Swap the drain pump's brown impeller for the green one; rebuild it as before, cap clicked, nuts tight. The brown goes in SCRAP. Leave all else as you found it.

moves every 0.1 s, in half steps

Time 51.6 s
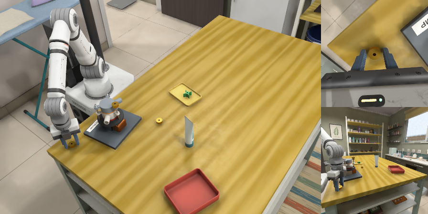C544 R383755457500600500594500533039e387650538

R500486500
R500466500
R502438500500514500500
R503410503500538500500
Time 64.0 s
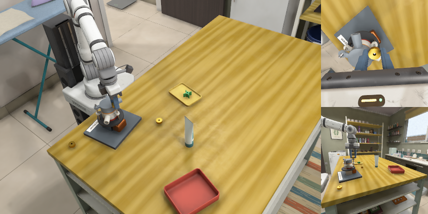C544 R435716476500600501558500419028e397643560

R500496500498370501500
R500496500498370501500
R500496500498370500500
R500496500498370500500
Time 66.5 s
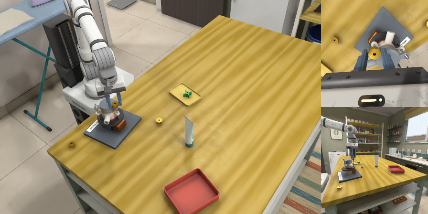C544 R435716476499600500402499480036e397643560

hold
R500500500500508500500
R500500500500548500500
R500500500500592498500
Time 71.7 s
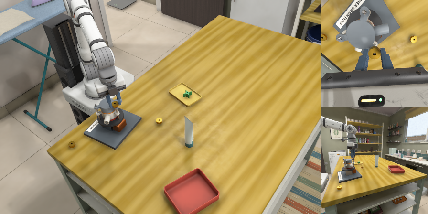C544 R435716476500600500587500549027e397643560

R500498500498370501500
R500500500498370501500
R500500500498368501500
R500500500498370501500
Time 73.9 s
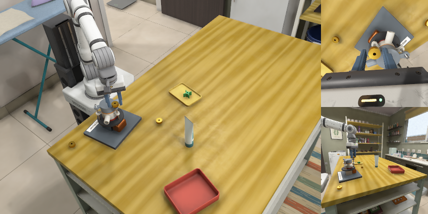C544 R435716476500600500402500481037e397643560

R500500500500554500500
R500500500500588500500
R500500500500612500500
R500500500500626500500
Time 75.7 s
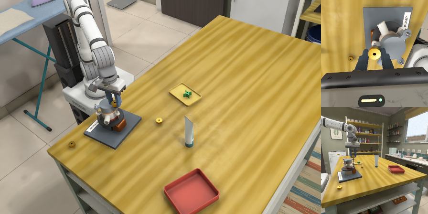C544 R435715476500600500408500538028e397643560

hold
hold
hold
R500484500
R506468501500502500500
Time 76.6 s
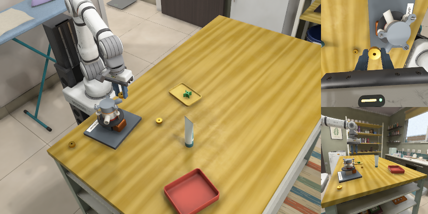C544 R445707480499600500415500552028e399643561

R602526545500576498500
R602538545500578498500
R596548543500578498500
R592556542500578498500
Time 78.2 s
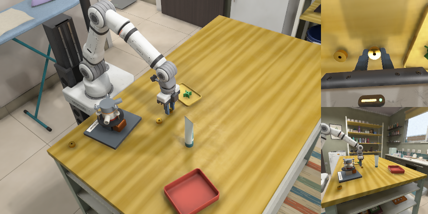C544 R489755501500600500563500578028e424652551

R499506498500500500500
hold
hold
R498506500500500500512
hold
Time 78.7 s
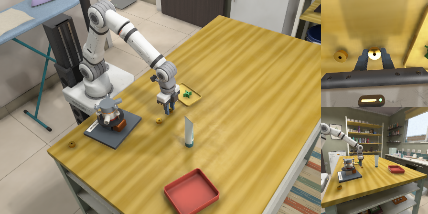C544 R489755501500600500563500577034e424652551

hold
R500500500
R500486500
R500466500
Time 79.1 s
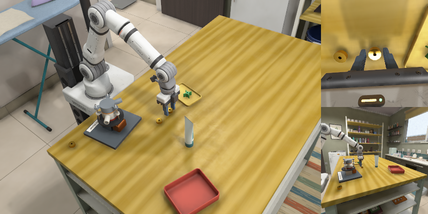C544 R489754501500600500563500578040e424652551

R498436500500508500500
R494412499500522500500
R485398496500540500536
R471394493500556500500
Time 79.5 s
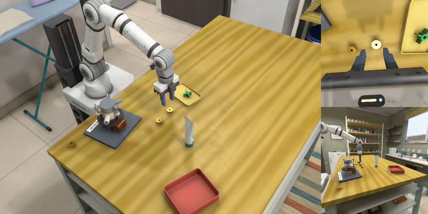C544 R487737500500600500577500564040e419649554

R455396489500564500500
R442404485500568500500
R429416480500568500500
R419428477502568500500
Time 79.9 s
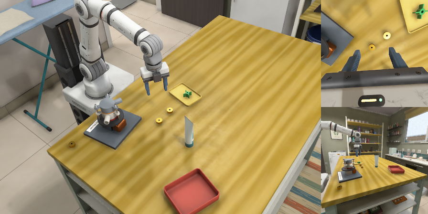C544 R475718497500600499597500523071e409645559

R409440475502566500500
R404450473500566500500
R398460472500568500500
R396470471500568500500
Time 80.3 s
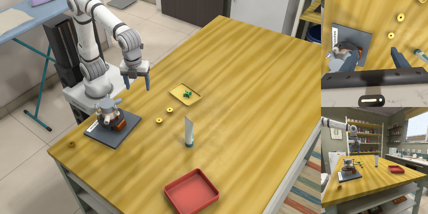C544 R456709491501600500597499476076e400643564

R392482470501568502500
R392492470500566502500
R394500471500566502500
R398512472500566500500
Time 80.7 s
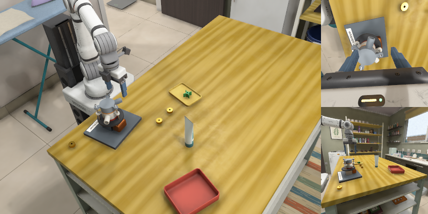C544 R435707485500600500576500435076e394642568

R416520474500562500500
R443526481500552500500
R471522491500534502500
R490514498500516502500
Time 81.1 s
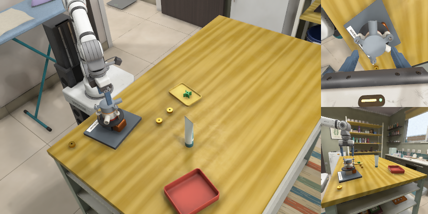C544 R424712482500600500551500414076e392642569

hold
R500500500
hold
R500500500
R500510500
R500522500
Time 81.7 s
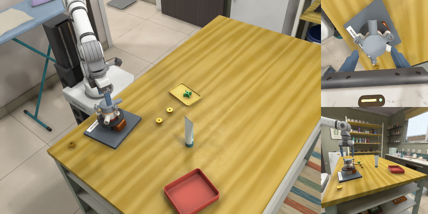C544 R424713482500600500551500414076e392642569

R500538500
R500546500
R500542500
R500530500
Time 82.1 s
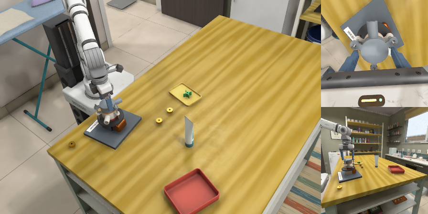C544 R424721482500600500551500414076e393642567

R500516500
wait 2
R500498500500500500460
R500498500500500500460
R500500500500500500460
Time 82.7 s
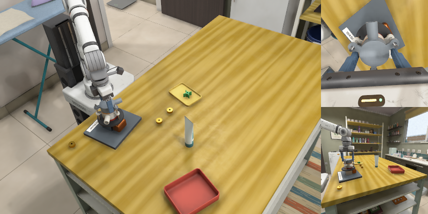C544 R424723482500600500551500414076e393642567

hold
hold
R500498500500500500460
R500498500500500500460
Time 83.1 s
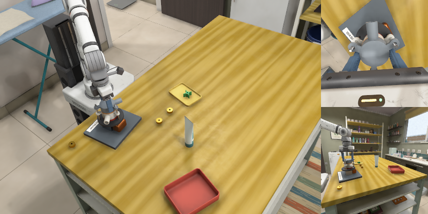C544 R424723482500600500551500414064e393642567

R500498500500500500490
R500500500500500500490
R500500500500500500490
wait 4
R500482500
R500462500
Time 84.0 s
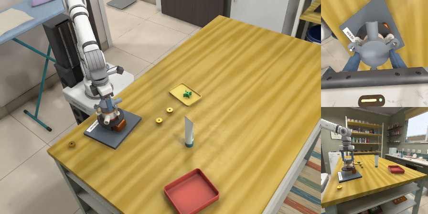C544 R424721482500600500551500414064e393642567

R500438502
R502426499500496500500
R523422483500482500500
R548430465500466500500
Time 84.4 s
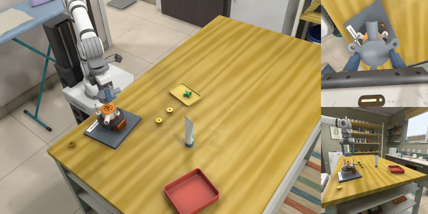C544 R427706480500600500558500418064e393642568

R571448450500448500500
R581464442500436500500
R586484438500430500500
R587502436500428500500
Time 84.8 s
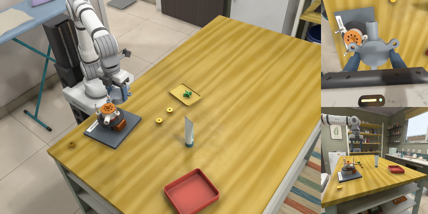C544 R443700468500600500587500451064e401645554

R586526438500428500500
R579544442498428500500
R569564450498428500500
R558578457500428500500
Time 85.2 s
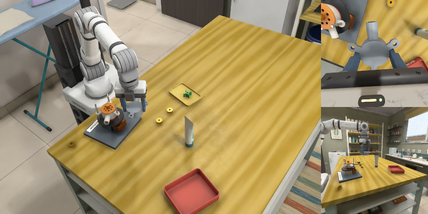C544 R458710457499600500600500499064e411652539

R548590467500428500500
R538598473500428500500
R528602480498428500500
R519604484498428500500
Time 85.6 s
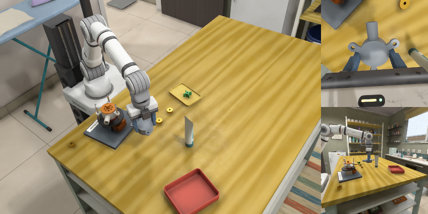C544 R466730452500600500588500547064e417657532

R513602489500428500500
R508596494500430500500
R505582497500440500500
R502564499498454500500
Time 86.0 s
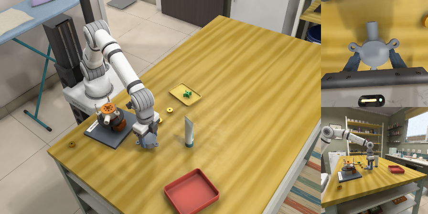C544 R467748451500600500559500581064e420661527

R500546500500472500500
R500532500
R498516500
hold
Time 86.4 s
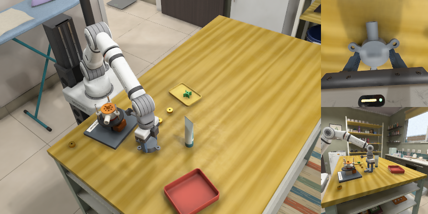C544 R467753451500600500552500585064e421663525

hold
R500504500
hold
R500504500498500501512
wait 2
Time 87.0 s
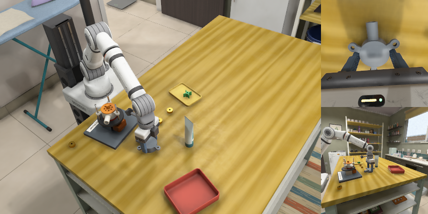C544 R467754451500600500552500586073e421663525

R500500500500502500500
R500484500
R500456500
R498424501500490500500
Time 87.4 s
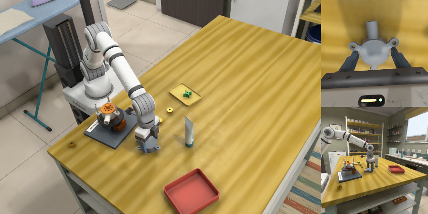C544 R468751451499600500552500585076e421662526

R495404505500472500500
R489396510500450500460
R482394514500432500460
R469396523500422500460
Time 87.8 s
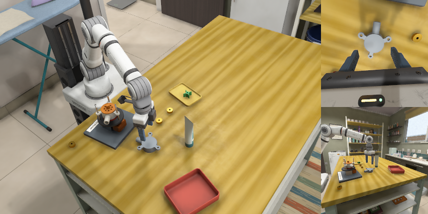C544 R466731452500600500524500597071e417658531

R457402530500418500460
R446414540500418502464
R439426546500418502500
R428440554500418502500
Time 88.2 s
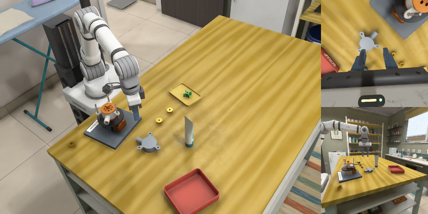C544 R456713460500600499469500595035e410651541

R421452558500418500500
R416468563500418502500
R413484564501418502500
R414500562501416502500
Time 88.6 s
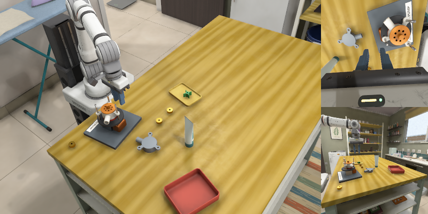C544 R439706472500600499423500563026e399644556

R417514559500416500500
R434524549500424502500
R457528532500436502500
R480524515501456502500
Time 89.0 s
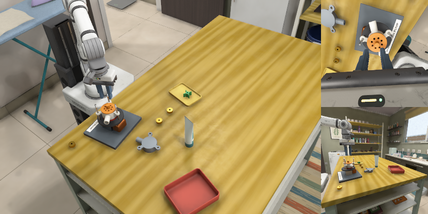C544 R426710481500600499401500516026e393642568

R493514504
hold
R500500500500500500500
hold
hold
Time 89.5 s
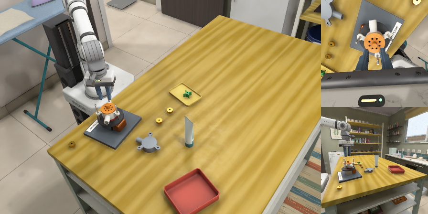C544 R425712482500600500400500507026e392642569

R500510500
R502522500
R502542500
R500556498
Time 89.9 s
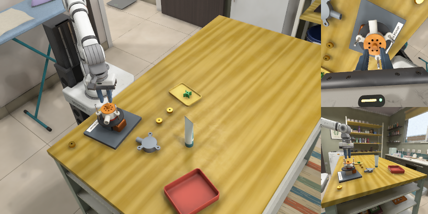C544 R425718482500600500400500507026e392642568

R499554498
R500538500
R500518502
hold
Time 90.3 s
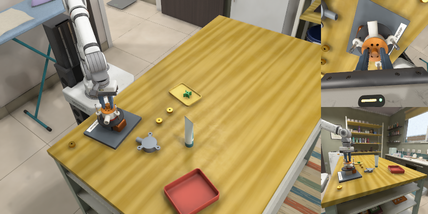C544 R425724482500600500400500507026e393642567

hold
R500500500500500500474
hold
hold
hold
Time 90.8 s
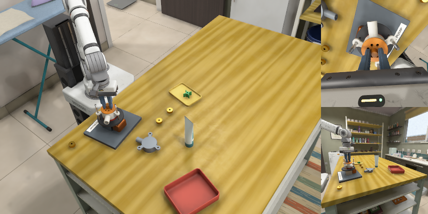C544 R425725482500600500400500507015e393642567

hold
hold
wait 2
R500476500
R500450500
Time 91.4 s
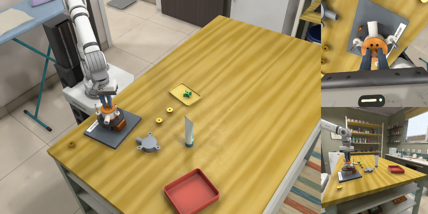C544 R425722482500600500400500507014e393642567

R500424500
R501414494
R507418467500502500500
R513436433500506500500
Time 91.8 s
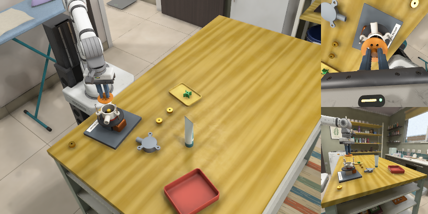C544 R425706478500600500400500508014e393642567

R519464404500510500500
R522488390500512500500
R523510388500512500500
R522528390500514500500
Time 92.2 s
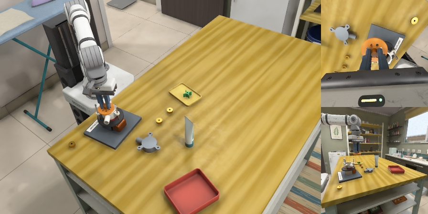C544 R430704457500600500401500516014e399646548

R520546398498514500500
R518562406498512500500
R515578419498512500500
R514592431500512500500
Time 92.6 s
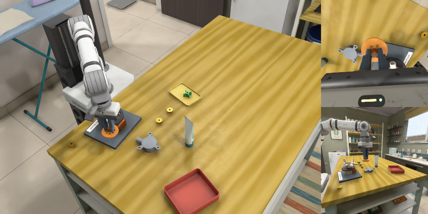C544 R434717439500600500403500525014e405655529

R510602447500514500500
R508606461498514500500
R505606472498512500500
R504600483498512500500
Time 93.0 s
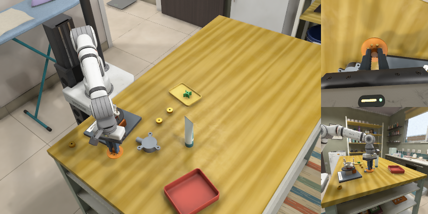C544 R435738432500600500406500533014e407662520

R502586490500510500500
R501570496500508500500
R500550500
R500534500
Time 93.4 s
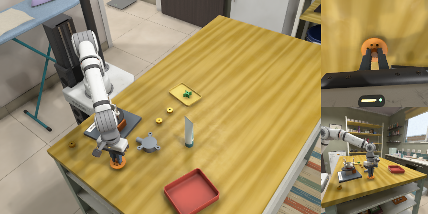C544 R435752431500600500407500538014e408666516

R500516500500502500500
hold
hold
R500502500500500500512
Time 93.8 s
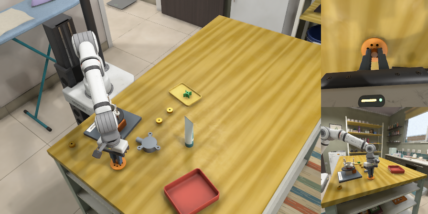C544 R435753431500600500408500538014e409666515

hold
hold
hold
R498494501
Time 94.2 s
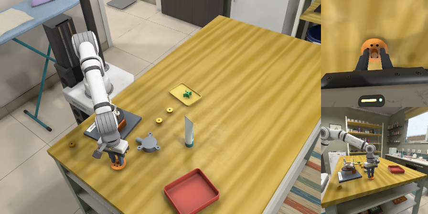C544 R435753431500600500408500538026e409666515

R500474502
R500448502500498500500
R499418504500496500500
R498404510500494500540
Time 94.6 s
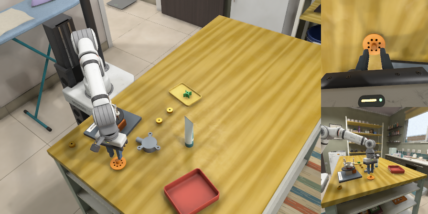C544 R435741431500600500407500537026e408664517

R496394517500492500540
R494394530500488500540
R493400544500486500540
R489408557500486500539
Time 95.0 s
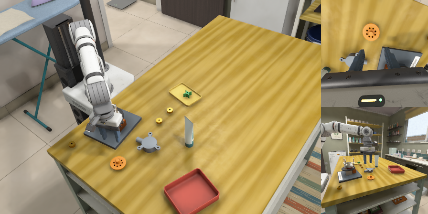C544 R434721438500600499404500529050e406658525

R486420571500488500500
R483430582500488500500
R482446594502488500500
R480460600502488500500
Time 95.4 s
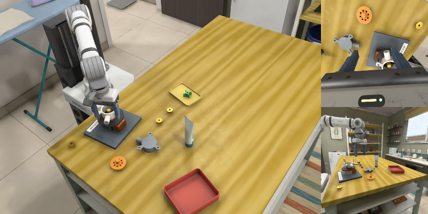C544 R431708455500600500402500521076e401649541

R479478604500488500500
R479490606500488500500
R479506604502486500500
R480520592502486500500
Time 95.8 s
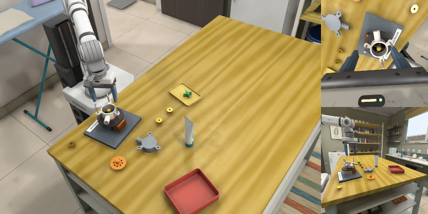C544 R426707475500600499401500512076e395643561

R487530565502490500500
R492528537500492500500
R496518515
R499508504
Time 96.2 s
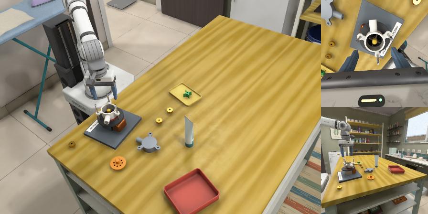C544 R425712483500600499400500507076e392642569

hold
hold
R500510500
R500524500
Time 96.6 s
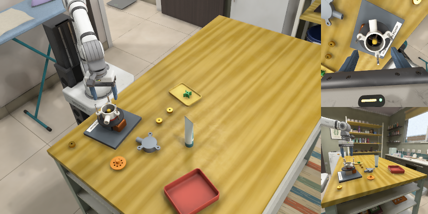C544 R425713483500600500400500507076e392642569

R500548500
R500566500
R500570500
R500562500
